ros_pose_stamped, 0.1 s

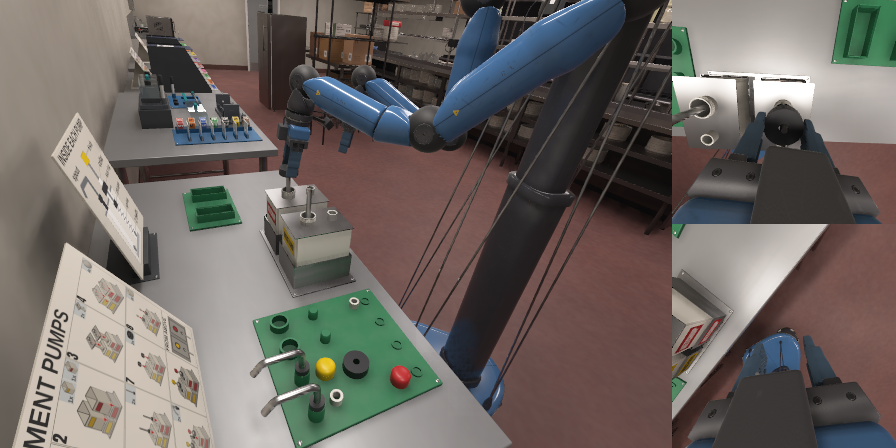R 373 -340 224, 15 -6 -99, -35 -94 1, 54. L 566 -101 235, 15 3 -99, 17 -98 0, 51. Base. Camera 591 757 589, -17 -84 -52, -99 14 9
right_pose: {position: {x: 0.3728, y: -0.3402, z: 0.2239}, orientation: {x: 0.981, y: -0.175, z: 0.080, w: 0.017}}
right_gripper: {position: 0.0536}
left_pose: {position: {x: 0.5661, y: -0.1015, z: 0.2350}, orientation: {x: -0.993, y: -0.087, z: -0.075, w: 0.008}}
left_gripper: {position: 0.0510}
base: {forward: 0.0000, left: 0.0000, turn_left: 0.000}

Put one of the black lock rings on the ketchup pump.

right_pose: {position: {x: 0.3729, y: -0.3401, z: 0.2239}, orientation: {x: 0.981, y: -0.174, z: 0.080, w: 0.017}}
left_pose: {position: {x: 0.5663, y: -0.1016, z: 0.2137}, orientation: {x: -0.993, y: -0.087, z: -0.076, w: 0.008}}
left_gripper: {position: 0.0450}
base: {forward: 0.0002, left: 0.0001, turn_left: -0.001}
